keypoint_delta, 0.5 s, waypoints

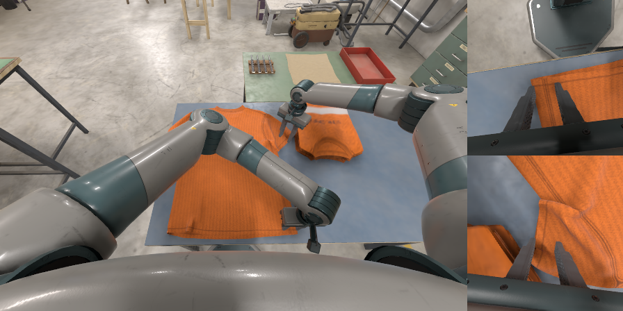R 251 678 541, 0 100 0, -73 0 68, 39. L 207 681 128, 0 100 0, -100 0 -1, 39. Base. Head 0 57. Camera 1501, 0 84 54, 100 0 0

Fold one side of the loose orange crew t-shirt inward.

R501507500496499503502499497 L499506501505500499496500499 B500500500
